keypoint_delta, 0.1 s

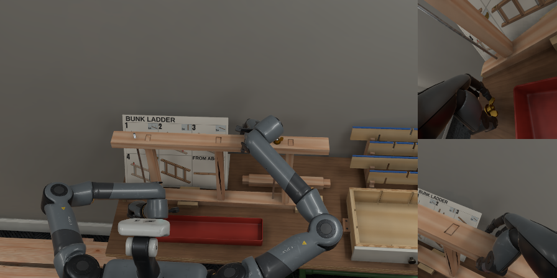R 59 1340 1226, -35 94 3, 10 1 99, 32, tips 16 15 123, 27 81 125, 6 45 64, -14 43 57. L -349 1661 1123, -30 95 -11, 53 7 -84, 21, tips 16 -19 124, 26 -70 125, 6 -44 68, -13 -41 61. Base. Camera 1692, -3 73 68, 100 5 0

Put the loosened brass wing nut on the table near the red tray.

R500500500502500516498500485t505533492i497467492m500500500r500500500 L487497500518505518529508489t501495500i500505499m500500501r500500500 B500500500
